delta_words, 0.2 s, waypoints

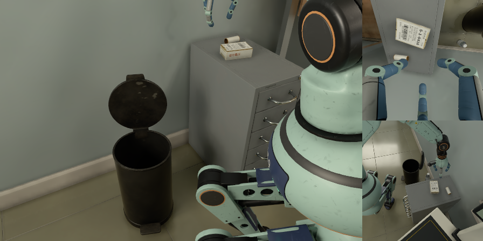R 124 323 1018, 11 98 17, -99 11 -2, 70, tips 0 -43 146, 37 21 146, -38 22 147. Camera 1005, 0 61 79, 100 0 0

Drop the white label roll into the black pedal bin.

R right 34 down 10 away 37 tipnear 3 cw 2 tipleft 1 open 1t500500500i500500500m499500500
